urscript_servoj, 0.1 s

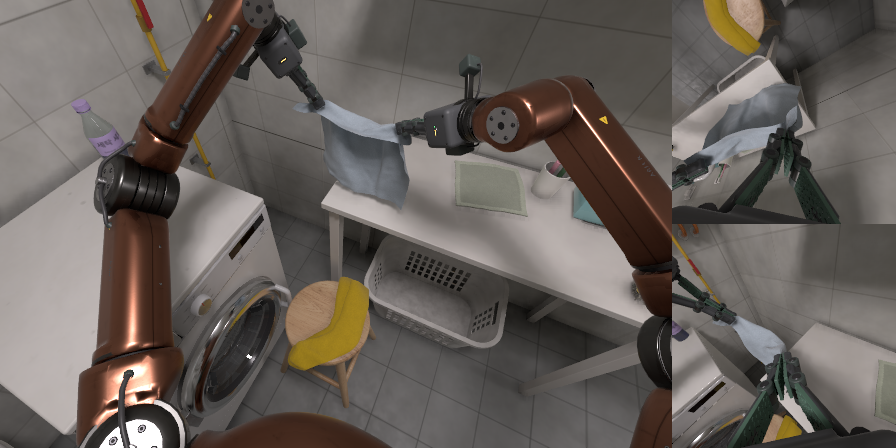R joints 110 40 -58 68 -88 57 1, 781 139 1092, 50 65 -58, 80 -61 1, 1. L joints 96 67 -33 78 88 -101 -14, 788 354 1096, 43 -26 -86, 70 70 14, 2. Torso joints 191. Camera 231 32 1476, 54 26 -80, 44 -90 0
servoj([1.9170, 0.6938, -1.0057, 1.1833, -1.5320, 0.9930, 0.0259]) # right
rq_move(253) # right
servoj([1.6755, 1.1729, -0.5762, 1.3547, 1.5336, -1.7544, -0.2402]) # left
rq_move(251) # left
set_torso([0.191])

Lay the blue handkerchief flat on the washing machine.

servoj([1.9957, 0.6169, -1.0106, 1.1355, -1.5486, 1.0009, 0.0814]) # right
rq_move(255) # right
servoj([1.6996, 1.2483, -0.5508, 1.3454, 1.5445, -1.8144, -0.2817]) # left
rq_move(246) # left
